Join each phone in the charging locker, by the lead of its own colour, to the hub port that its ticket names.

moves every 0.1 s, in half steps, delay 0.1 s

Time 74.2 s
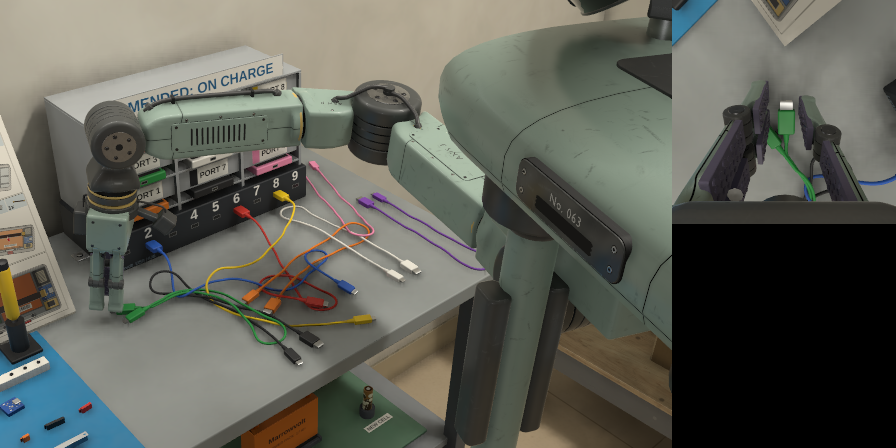C531 R424673489485599499491500600025e520617515

R500510500500500500500e498508500
Re498504500
R504502502
R506502502
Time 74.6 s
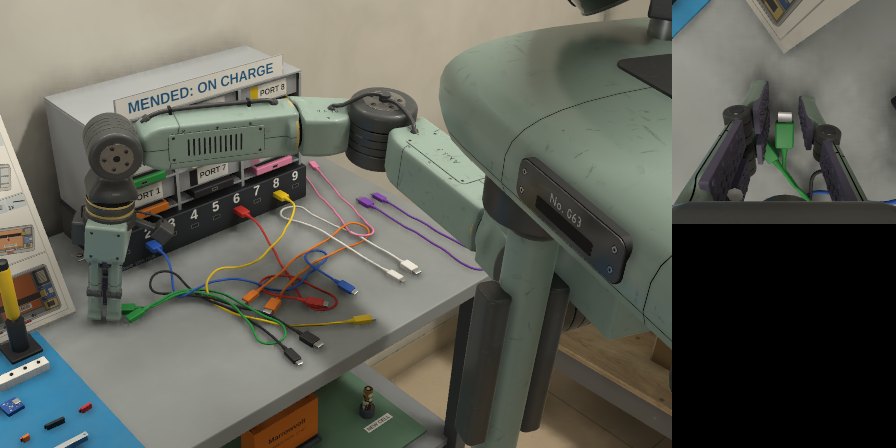C531 R423676489485599499490500600025e519619515

R514502501
R522502502
R526502502
R528500504
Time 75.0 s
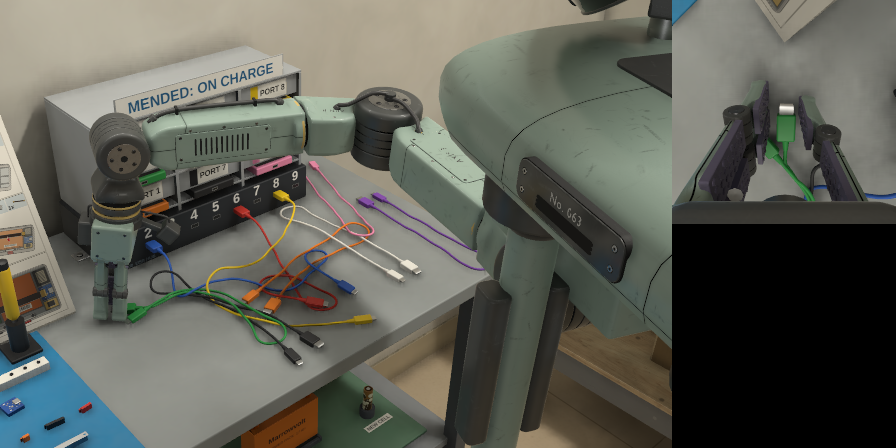C531 R426676489485599499490500600025e522619517

R526500502e521494510
R524500502e523492510
R518500501
R512502503
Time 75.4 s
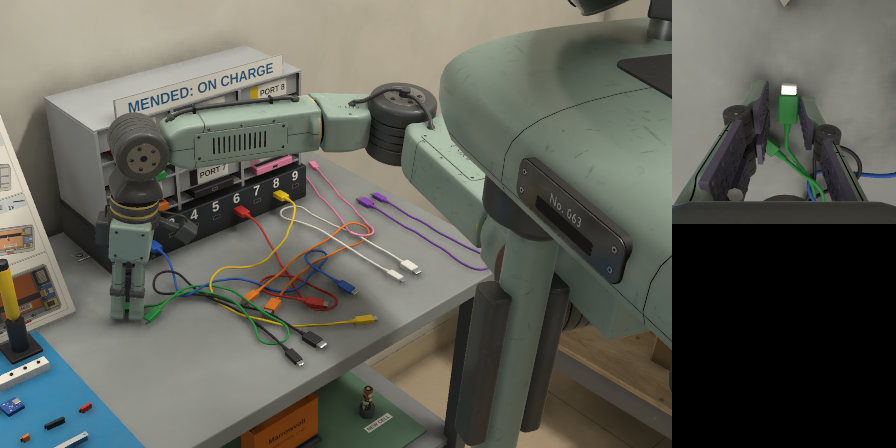C531 R432676490485599499490500600025e527619519

R506502502
hold
R502502500
R502502500500500500475
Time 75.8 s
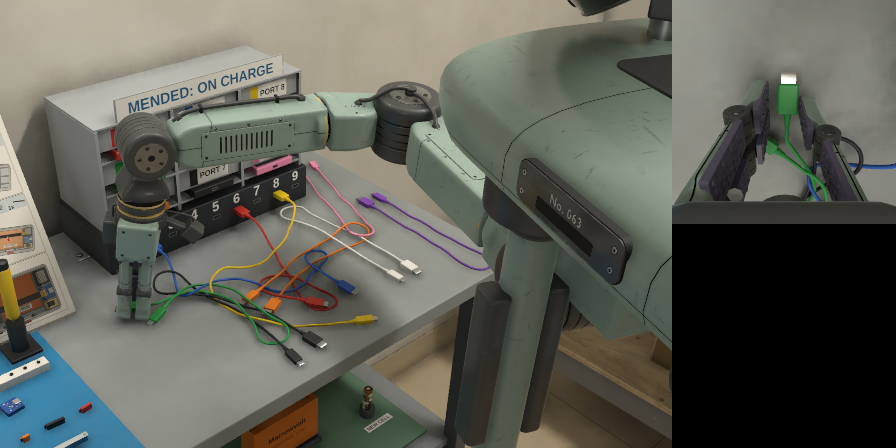C531 R433676490485599499490500600025e528619520

hold
hold
hold
hold
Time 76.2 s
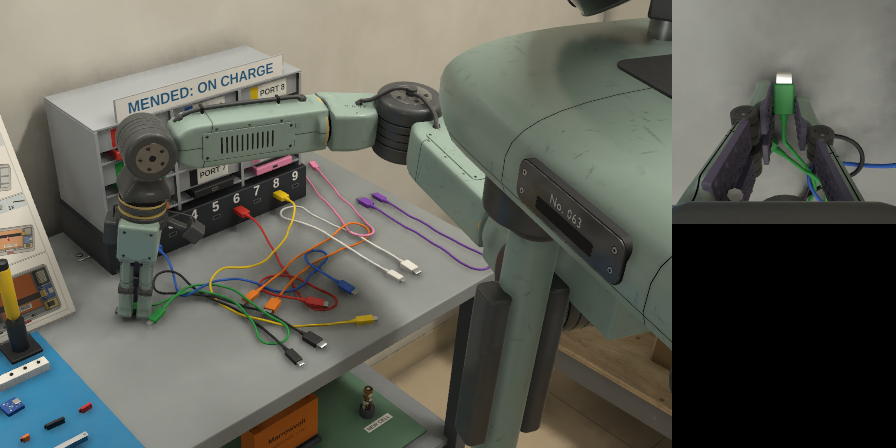C531 R434676490485599498490500600017e528619520

hold
hold
hold
R494500500
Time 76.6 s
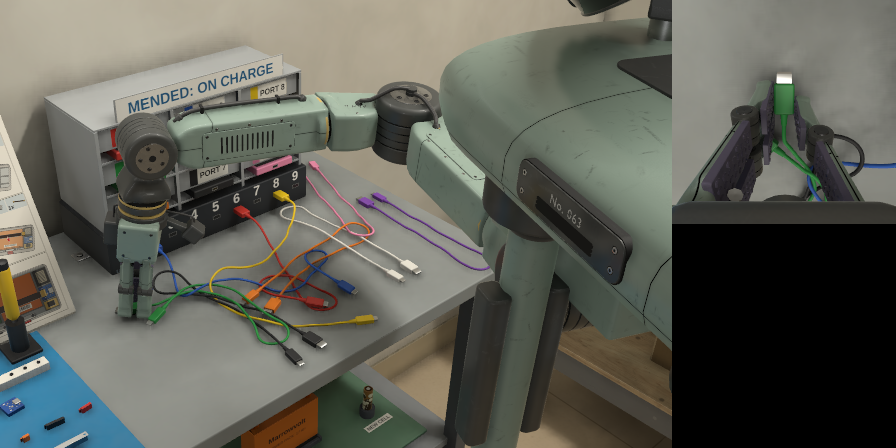C531 R434676490485599499490500600016e528619520

R488500499
R482500497
R478500498
R476500498
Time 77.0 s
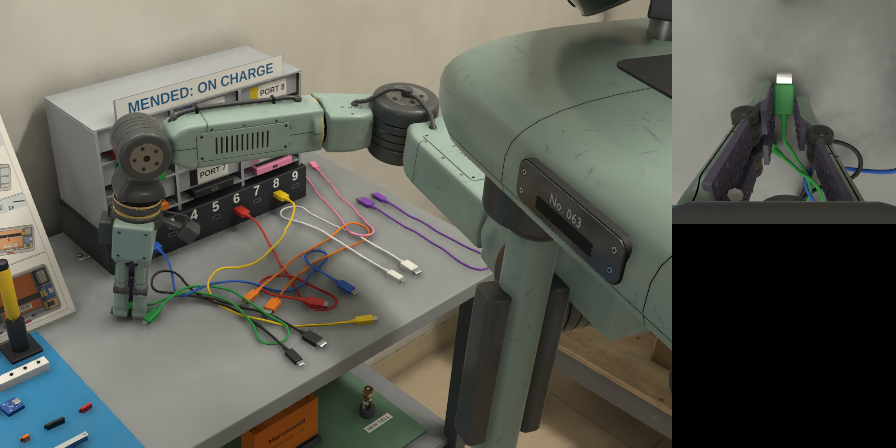C531 R431676490485599499490500600016e526619519

R476500496
R480500498
R486500499500500500510
R492500499
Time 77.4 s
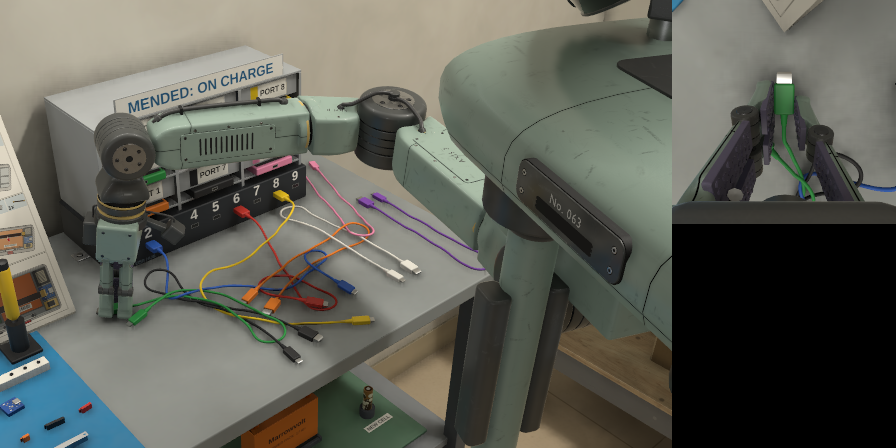C531 R427676489485599499490500600016e522619517

hold
hold
hold
hold
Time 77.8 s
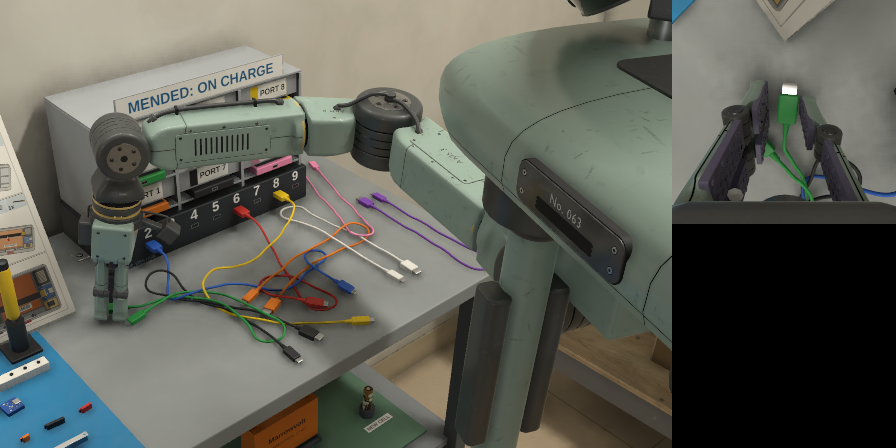C531 R426676489485599499490500600026e521619516

R508500503502506496500
R516498505501510492500
R518498503501510490500e500488498
R516498503499508492500e498490498
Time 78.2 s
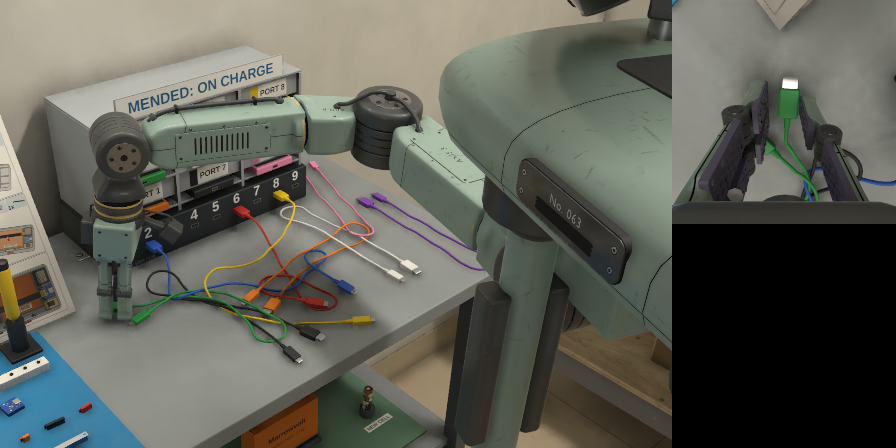C531 R428676490489599500495500600026e521619516

R510500501500504496500e502490500
Re500498500
hold
hold
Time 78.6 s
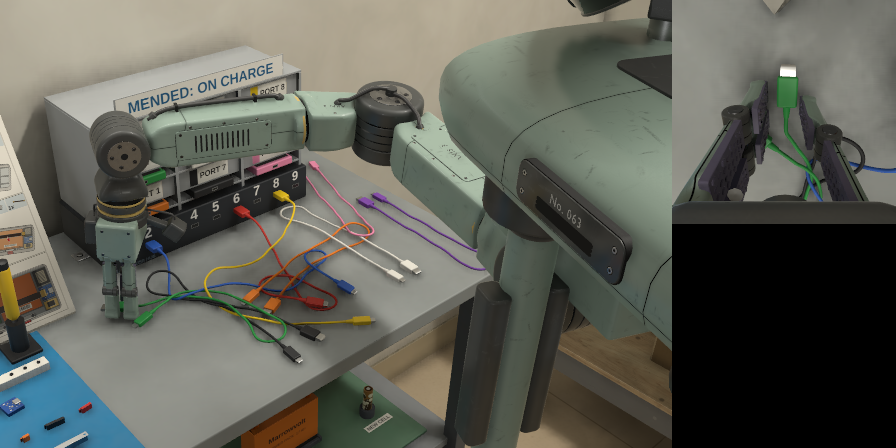C531 R430676490492600500498500600026e521617516

hold
R500500500500500500474
hold
hold
hold
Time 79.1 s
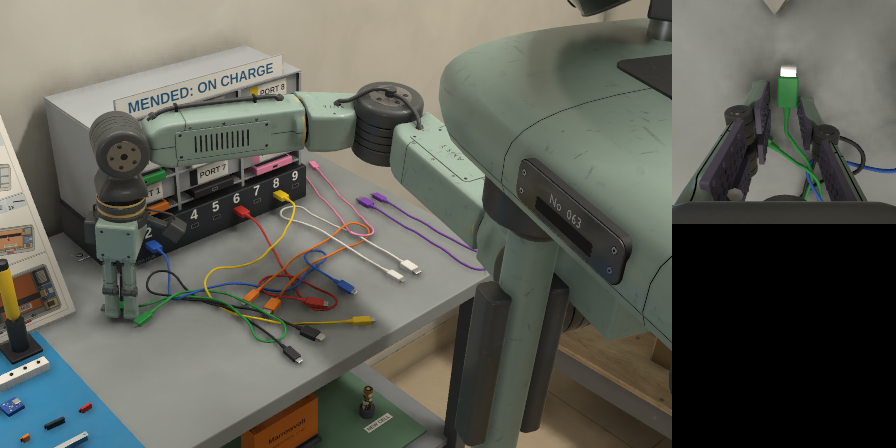C531 R429676490492600500498500600020e521617516

hold
hold
hold
hold
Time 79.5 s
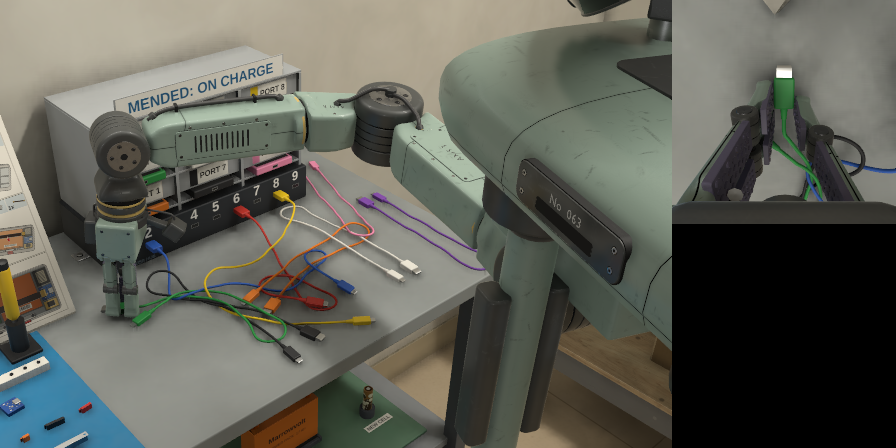C531 R429676490492600500498500600016e521617516

hold
hold
R500486500
R502470504500502500500
R517450515500514502500
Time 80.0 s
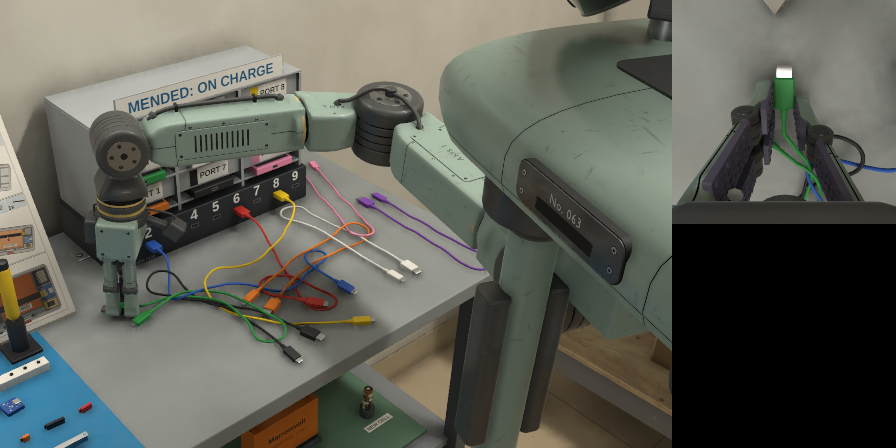C531 R429675490492600500498500600016e521617516

R538440529500528504500e541464517
R560452545500544506500e573464528
R575474556500560506500e589476533
R581494562503568508500e595482530
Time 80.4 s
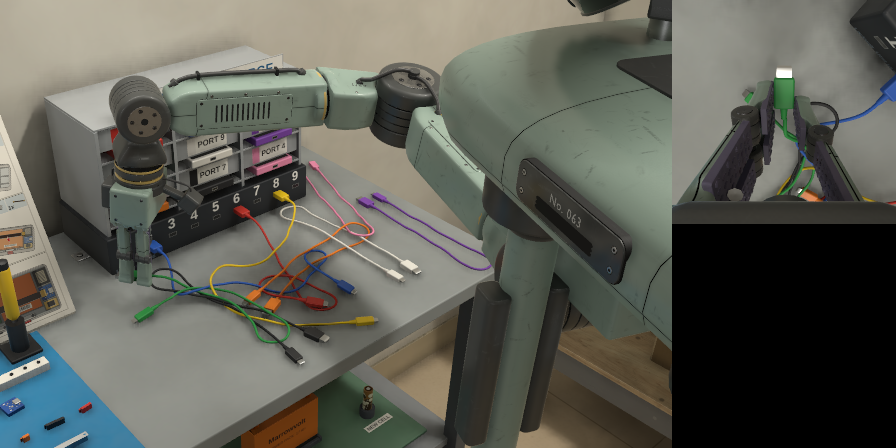C531 R437664496489599503517499599016e530611520

R573502564505568508500e584484521
R548508574504564506500e561490513
R518512579502554504500e529498506
R490524569502534502500
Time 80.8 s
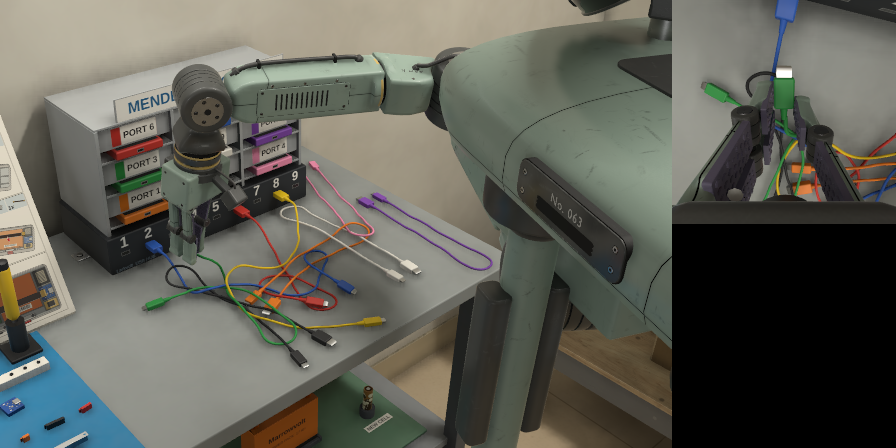C531 R452664510486598511562500578016e548608525

R474532546
R472526528
R483514517
R493504507
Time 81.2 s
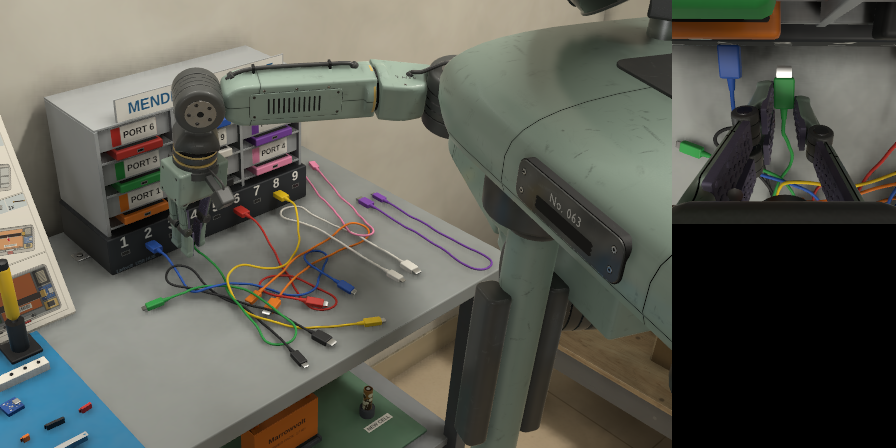C531 R448669521487598514573500568016e546611525

R498500502502500502500
hold
R500500500
hold
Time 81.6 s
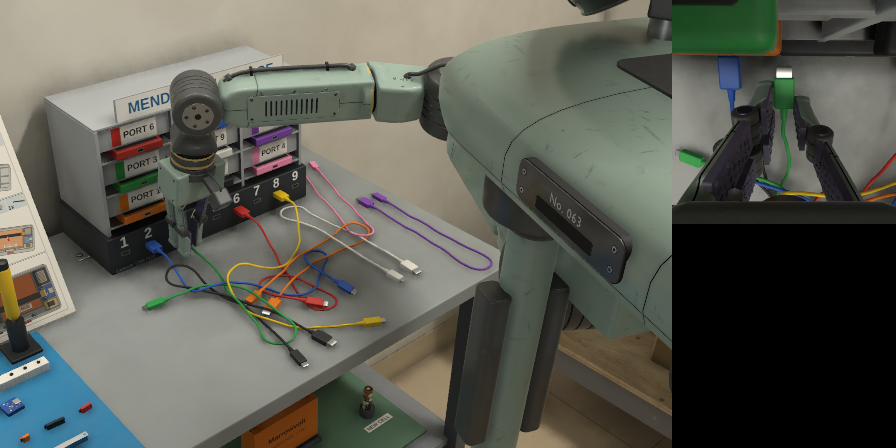C531 R447670522486598515573500568016e545611525

hold
R498500500
R494500502
R492502505
R495502506
R495500506
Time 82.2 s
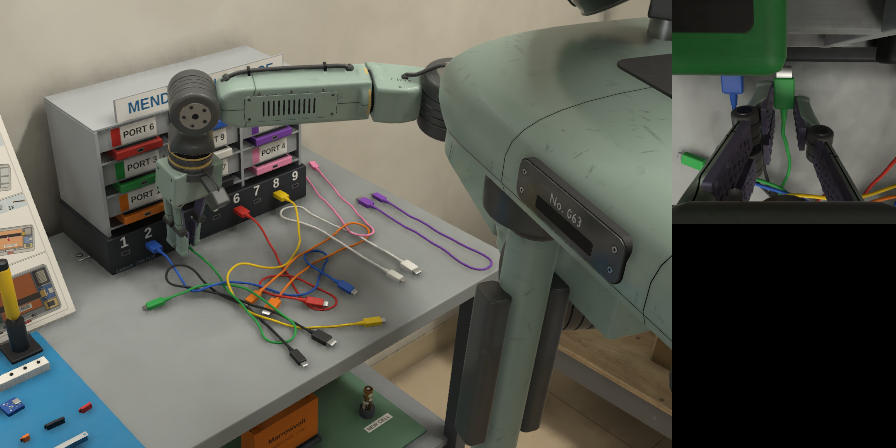C531 R446670523486598515573500568016e544612525

R493498507
R493500509
R493500509
R491500511
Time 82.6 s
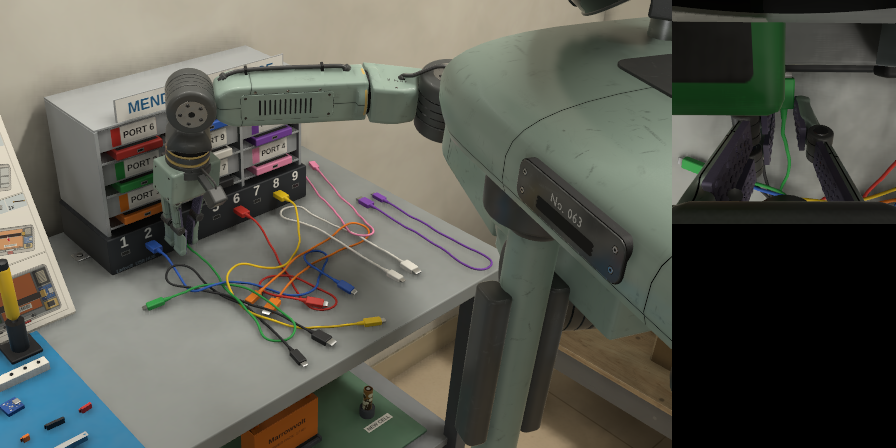C531 R445670524487598514573500568016e543612524

R487502513
R487502513
R485502515
hold
